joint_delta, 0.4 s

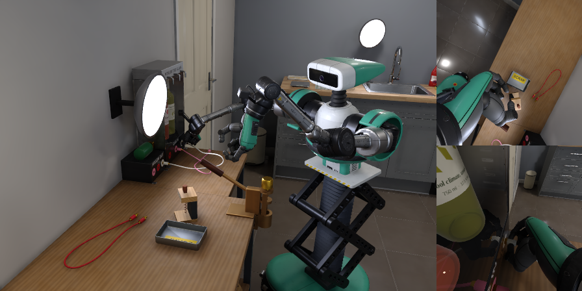R joints 77 78 -77 87 -134 97 -17, 474 -624 36, 43 -36 -83, -77 -63 -12, 0, tips 14 37 104, 18 59 108, 7 45 62, -10 43 56, -22 42 51. L joints 102 7 -21 42 35 -106 123, 711 138 333, 46 -71 -54, -3 -62 79, 12, tips 18 -28 107, 17 -66 107, 6 -43 74, -10 -40 66, -21 -39 60. Torso joints 213. Base. Camera 1223 957 720, -49 -79 -37, -86 52 2

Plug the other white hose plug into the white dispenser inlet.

R537473463453503492495500t508525482i507472477m500500500r500500500l500500500 L505495497481498509496501t500500500i500500500m500500500r500500500l501500499 B500500500
